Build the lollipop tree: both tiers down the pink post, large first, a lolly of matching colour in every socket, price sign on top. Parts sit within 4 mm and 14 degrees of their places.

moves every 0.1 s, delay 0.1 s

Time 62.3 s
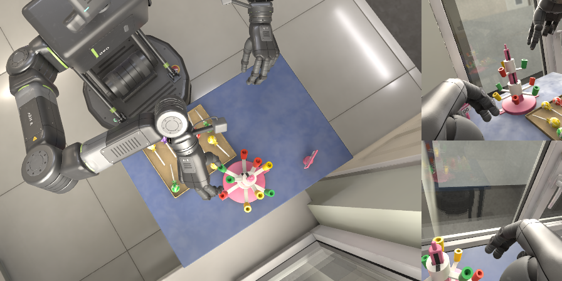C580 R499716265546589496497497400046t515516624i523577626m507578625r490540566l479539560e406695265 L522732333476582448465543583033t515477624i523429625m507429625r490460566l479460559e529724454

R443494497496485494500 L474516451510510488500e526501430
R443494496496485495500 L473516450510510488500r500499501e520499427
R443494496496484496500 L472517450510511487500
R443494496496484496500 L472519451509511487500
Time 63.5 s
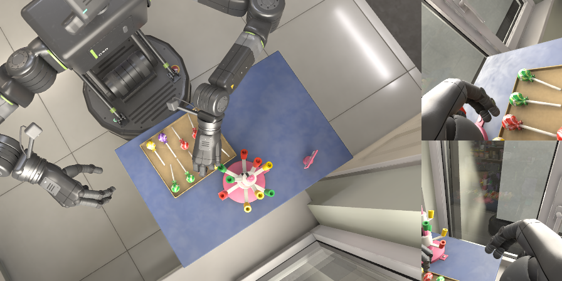C580 R429708260561578517557473422046t515516624i523577626m507578625r490540566l479539560e317721281 L492756277509598482522516596033t515477624i523429626m507429625r490459567l479461559e533722375

R455492498497486496500
R466494499497489496500 L501499501499500500500
R478496500498492497500 L500499502
R489497500
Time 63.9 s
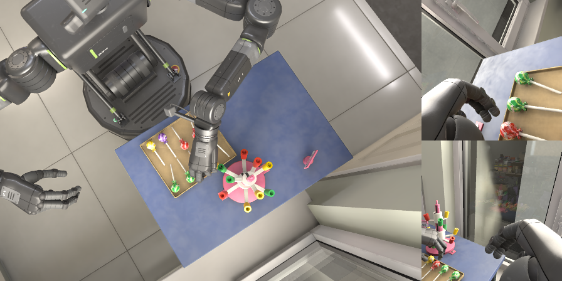C580 R412705259562574525567465435046t515516624i523577626m507578625r490540566l479539560e309725291 L491757275510598482523515596033t515477624i523429626m507429625r490459567l479461559e533722374

hold
R500499502
hold
hold
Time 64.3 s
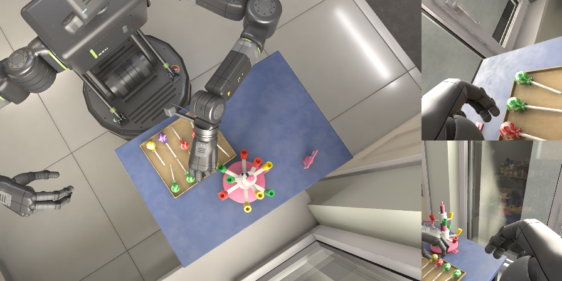C580 R410705259562574526569465436046t515516624i523577626m507578625r490540566l479539560e308725291 L491757275510598482523516596033t515477624i523429626m507429625r490459567l479461559e533722374

hold
hold
R502499502 L501499502
L502499502
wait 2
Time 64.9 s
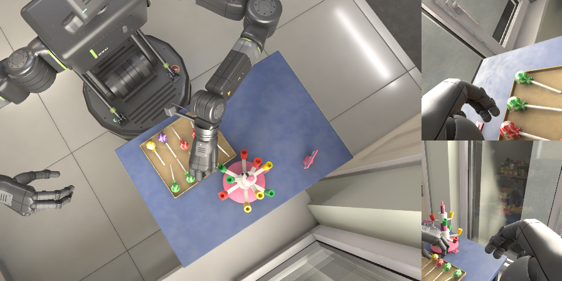C580 R411705259562574526569465436046t515516624i523577626m507578625r490540566l479539560e308725291 L492757275510598482523516596033t515477624i523429626m507429625r490459567l479461559e533722375

hold
L499503498
L498507495
L498512495
L499513496500501499500
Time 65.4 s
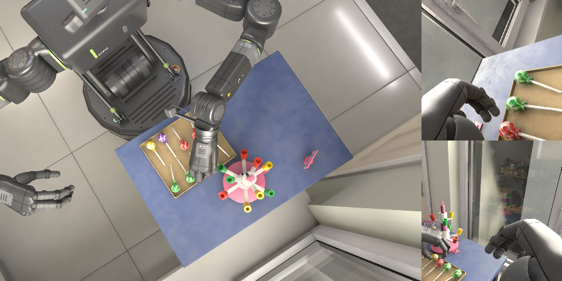C580 R411705259562574526569465436046t515516624i523577626m507578625r490540566l479539560e308725291 L491759274510598482523515596033t515477624i523429626m507429625r490459567l479461559e532724373

L499513498
L499510500
hold
L500501502
